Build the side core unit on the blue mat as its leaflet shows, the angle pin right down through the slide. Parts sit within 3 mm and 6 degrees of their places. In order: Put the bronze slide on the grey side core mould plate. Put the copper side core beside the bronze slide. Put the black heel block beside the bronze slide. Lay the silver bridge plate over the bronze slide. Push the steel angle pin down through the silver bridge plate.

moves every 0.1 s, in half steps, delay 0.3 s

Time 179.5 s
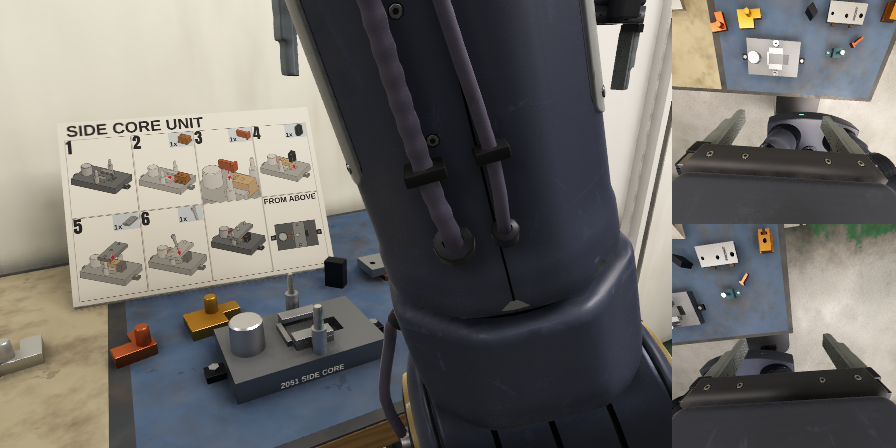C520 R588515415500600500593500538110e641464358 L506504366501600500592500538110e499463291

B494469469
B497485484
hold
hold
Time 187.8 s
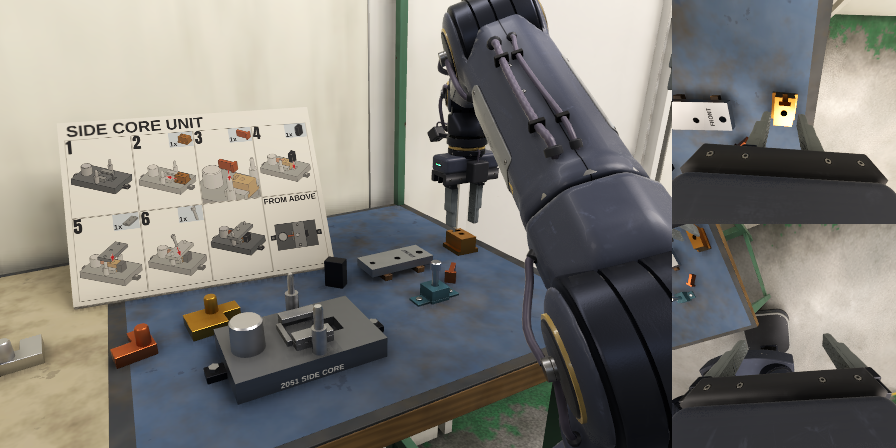C520 R629515416500600500597500523110e671464351 L558577456500600499594500535038e542498382

hold
L500508497
L500518497
L500522497
L500520497
L499520499
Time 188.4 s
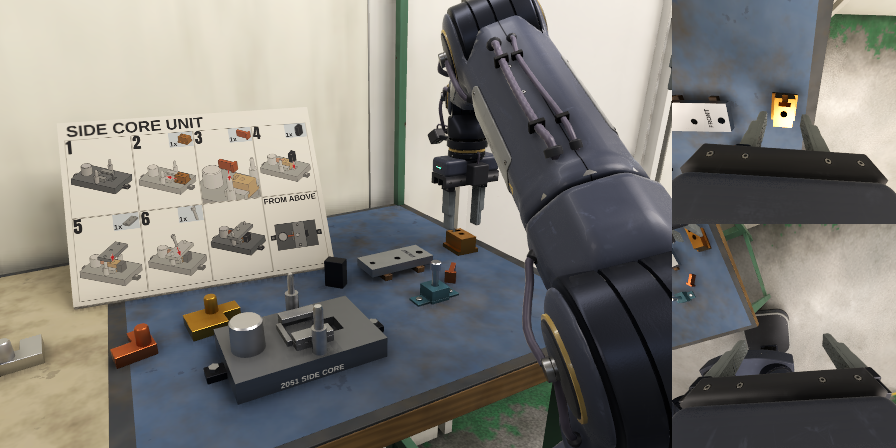C520 R629515416500600500597500523110e671464351 L558579456500600500594500535048e542498382

L499518499501500501460
L500512497501500501460
L501504499501500499460
L501500499501500499460
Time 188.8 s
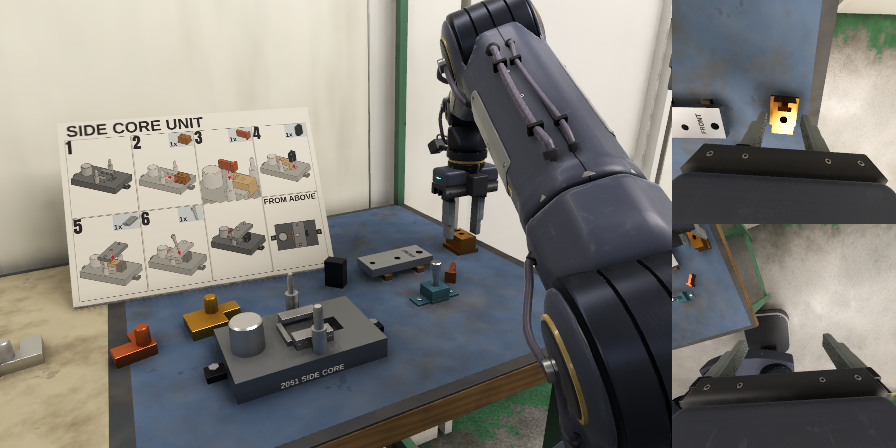C520 R629515416500600500597500523110e671464351 L558584456500600500594500535048e542500384

L500500497500500500500
hold
hold
hold
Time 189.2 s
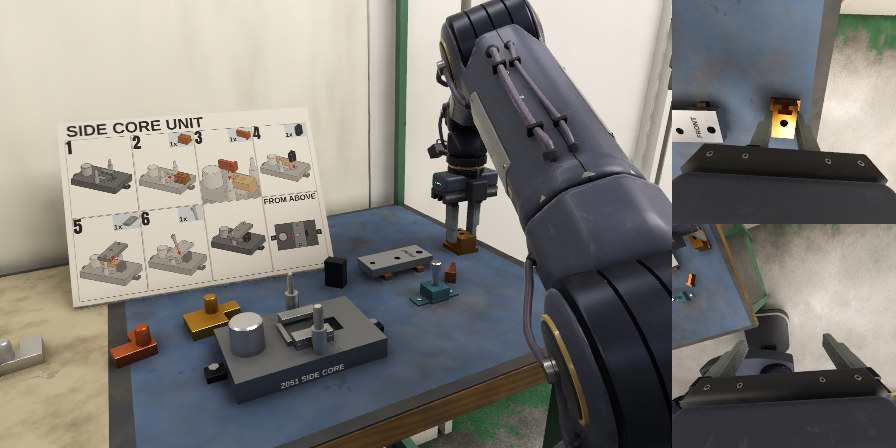C520 R629515416500600500597500523110e671464351 L558585456500600500594500535032e542500384

hold
L500496497
L500494497
L500488497
L499482499
L500476500
L501476499
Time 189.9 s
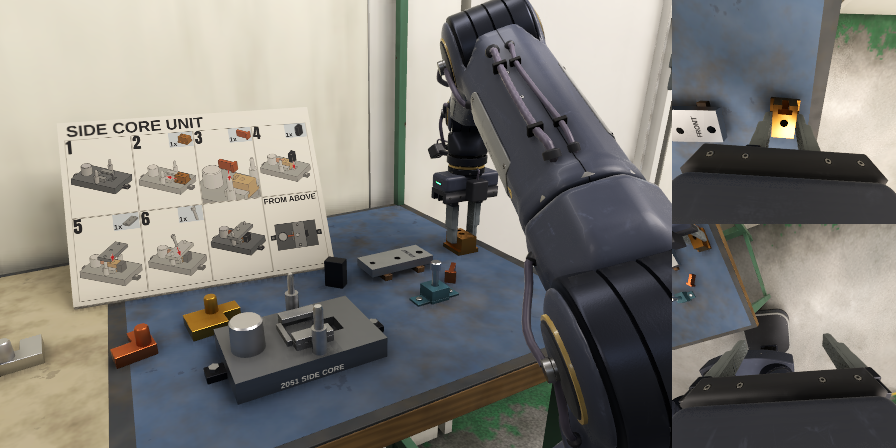C520 R629516416500600500597500523110e671464351 L558585456500600500594500535032e542500384

L500476497
L499480499
hold
hold
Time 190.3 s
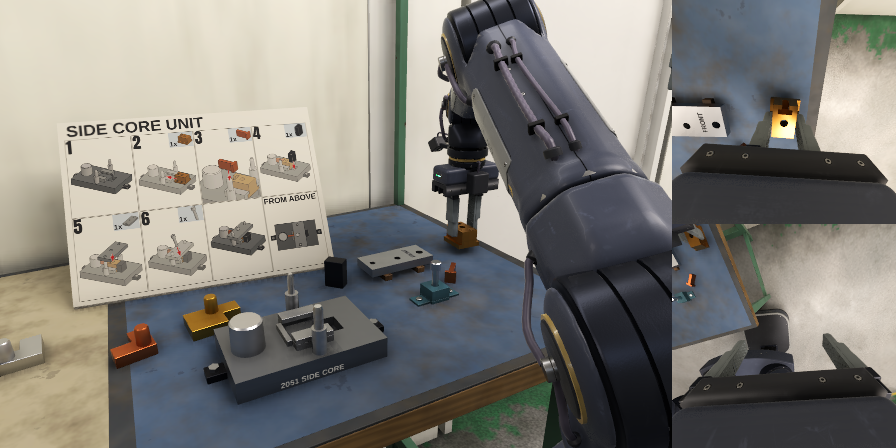C520 R629515416500600500597500523110e671464351 L558582456500600500594500535032e542499383

hold
hold
hold
L498496496
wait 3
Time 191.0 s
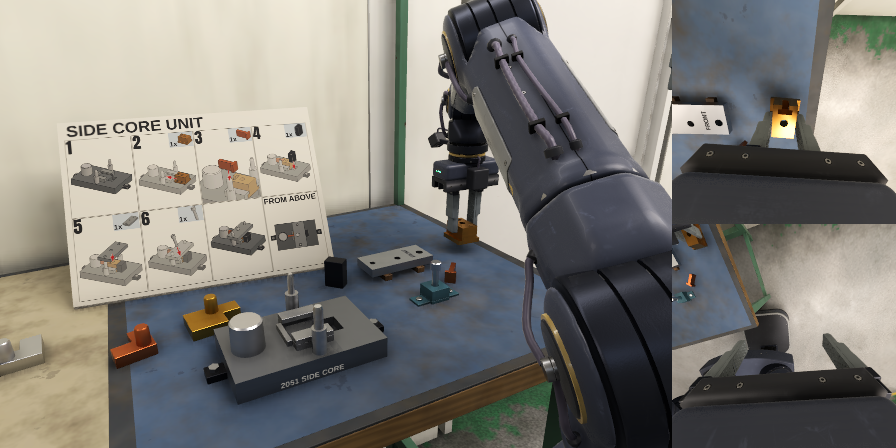C520 R629515416500600500597500523110e671464351 L558580456500600500594500535032e542499383

L499480499
L500460497
L497434494500498500500
L494416489500494500500
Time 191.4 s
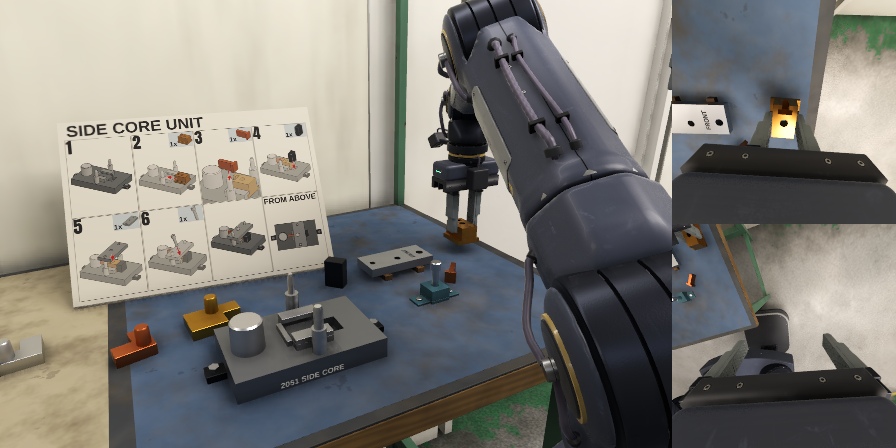C520 R629515416500600500597500523110e671464351 L558580456500600500594500535032e542498382

L485416481500488500500
L478426468500482500500
L469450457500474500500
L462468450500468500500
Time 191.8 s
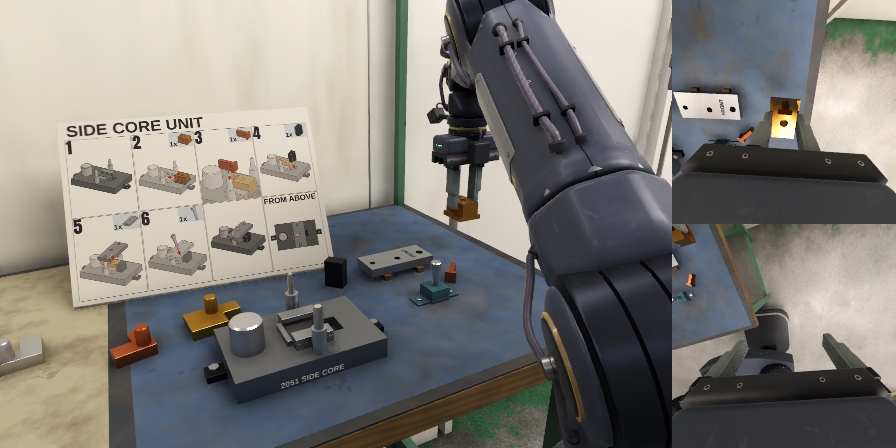C520 R629515416500600500597500523110e671464351 L557566455500600500593500538032e542494380

L453484439500462500500
L447492431500456500500
L441494426500452500500
L439496421500448500500
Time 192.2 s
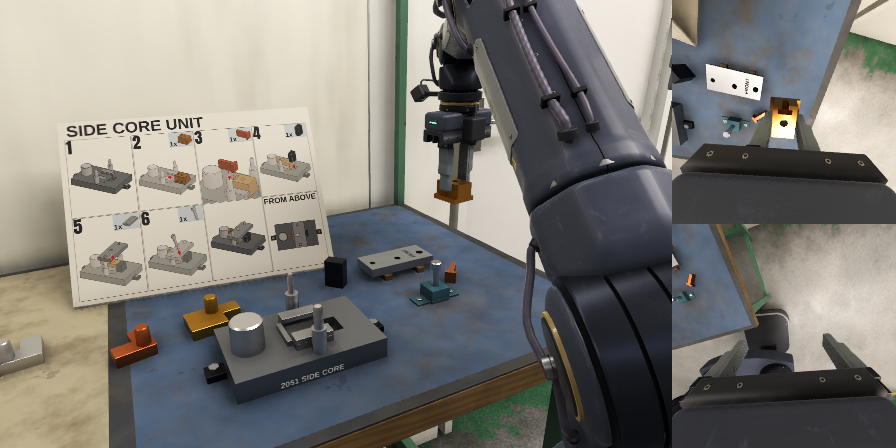C520 R629515416500600500597500523110e671464351 L550557446500600500583500556032e538484371

L439496421499448499500
L438496420500448500500
L436496419500448500500
L439496419500448500500
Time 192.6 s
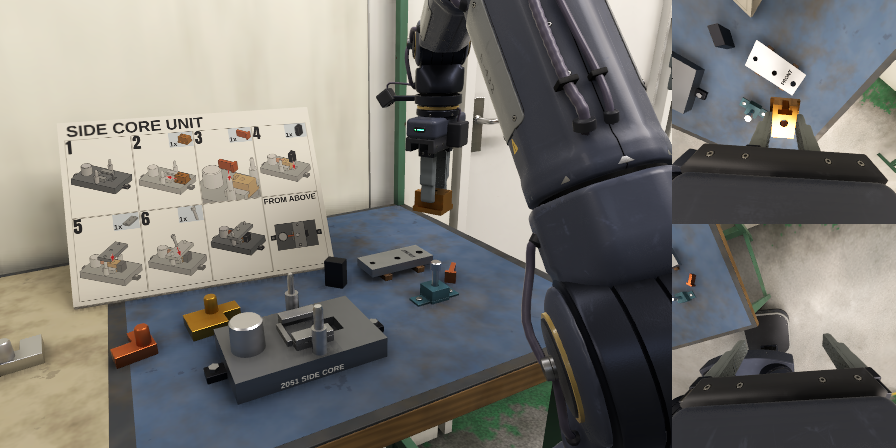C520 R629515416500600500597500523110e671464351 L537557431500600500558500582032e532474358

L439496421499450499500
L441496423500450500500
L438496420499448501500
L439496421499450501500
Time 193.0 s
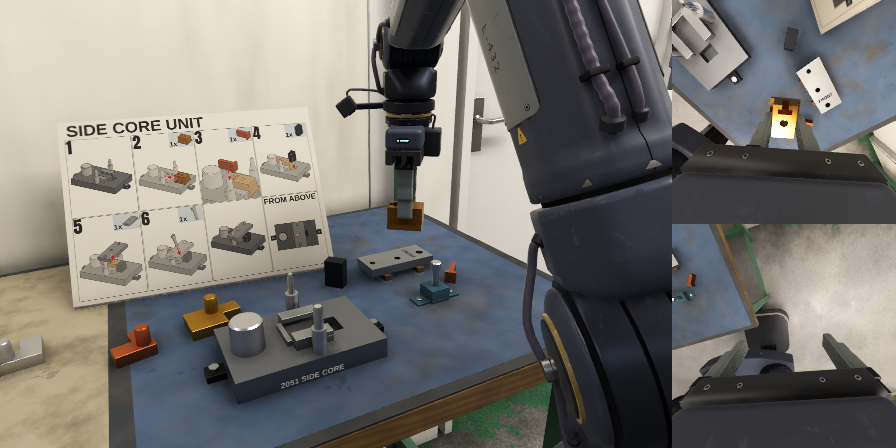C520 R629515416500600500597500523110e671464351 L524557414500600501523499597032e527468343

L445500427500454500500
L450506434500458500500
L458522445500464500500
L466540454500470500500
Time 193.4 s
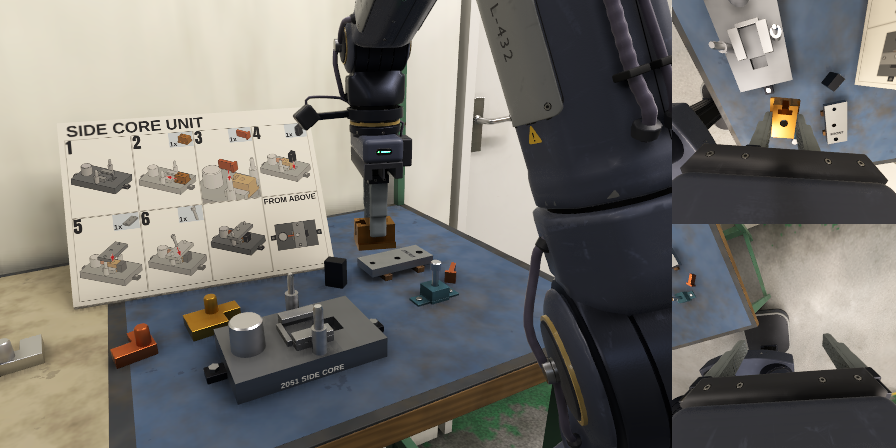C520 R629515416500600500597500523110e671464351 L511557398500600500485500599032e523464329

L479554472499482501500
L488562483499490501500
L497554492500496500500
L501540496
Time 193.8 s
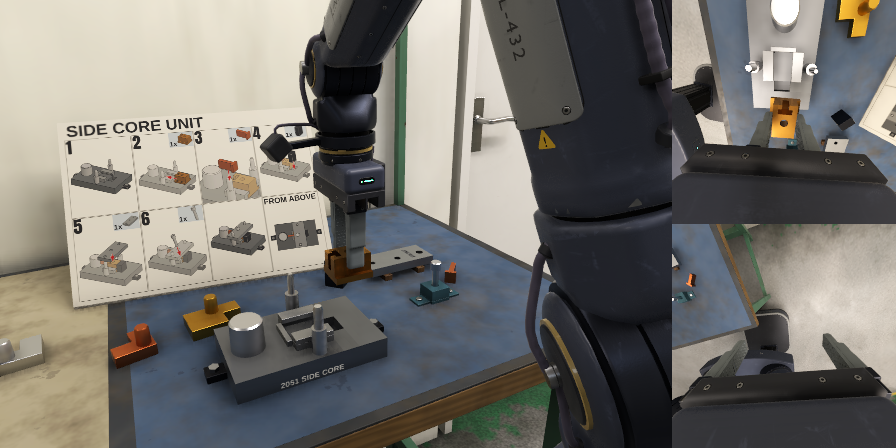C520 R628515416500600500597500523110e671464351 L502564387500600500461500592032e521464322

L501524499
L501516499
L501508499
L501506499
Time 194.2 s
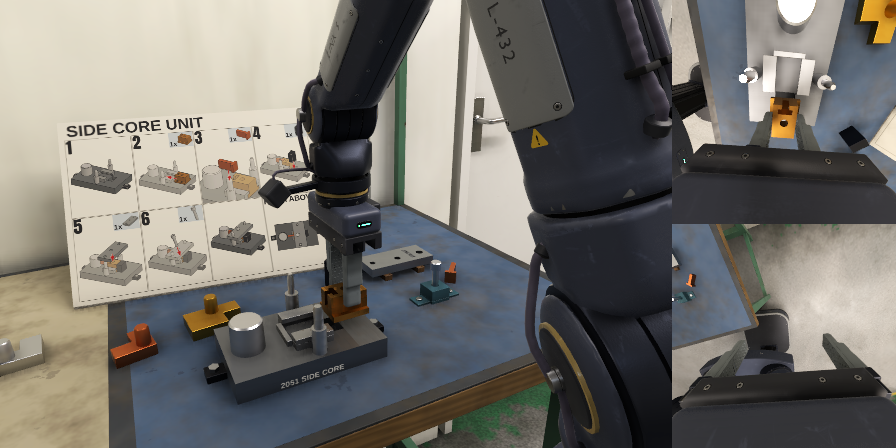C520 R628515416500600500597500523110e671464351 L501575386500600500459500591032e521465329

hold
hold
hold
hold
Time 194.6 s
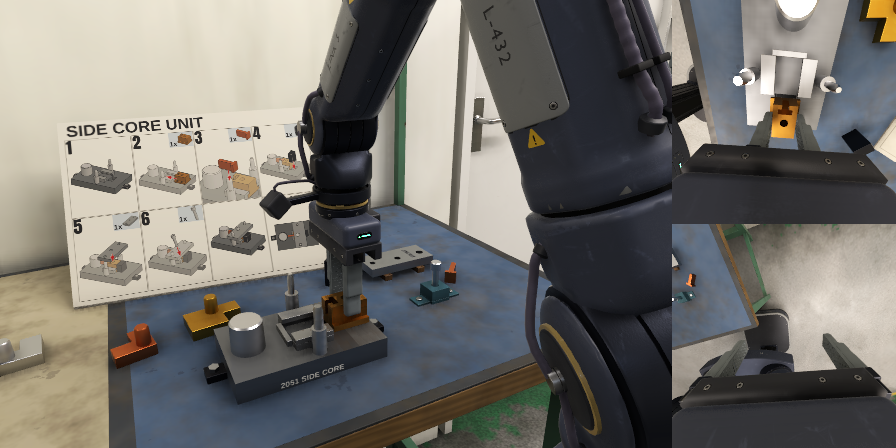C520 R628515416500600500597500523110e671464351 L501578386500600500459500591032e520466331

hold
hold
hold
L501496499
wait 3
L500498497
L497500494
L493498493
L490496493
L491496495
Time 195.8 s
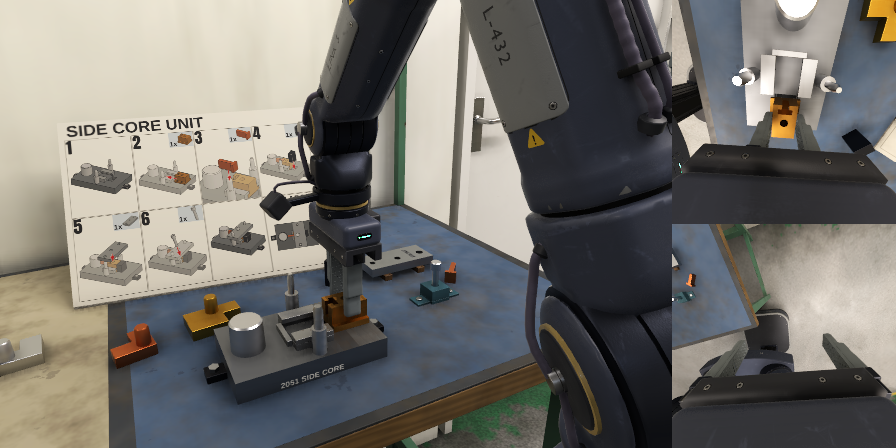C520 R628515416500600500597500523110e671464351 L501578386500600500459500591032e520466331

L491496495
L490496493
L490496493
L491496495
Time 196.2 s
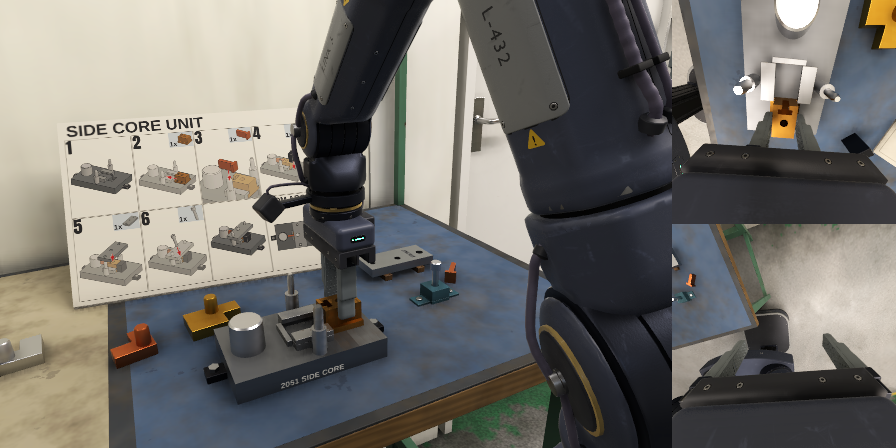C520 R628515416500600500597500523110e671464351 L499578385500600500459500591032e520466331

L491496495
L490496493
L490496493
L491496495
